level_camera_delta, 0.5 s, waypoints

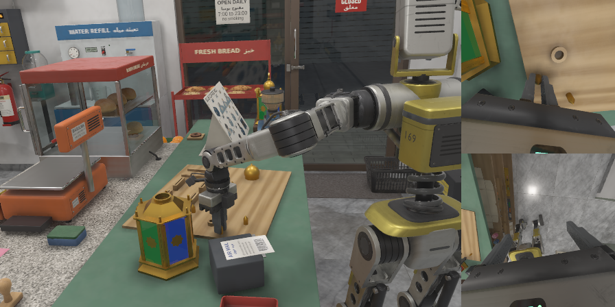R 652 187 1431, 0 100 0, 98 0 18, 110. L -58 573 965, 0 100 0, 62 0 78, 13. Base. Camera 603, -2 34 94, 100 5 0

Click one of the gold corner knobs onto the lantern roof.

R500500501 L495465500500500500487 B500500500
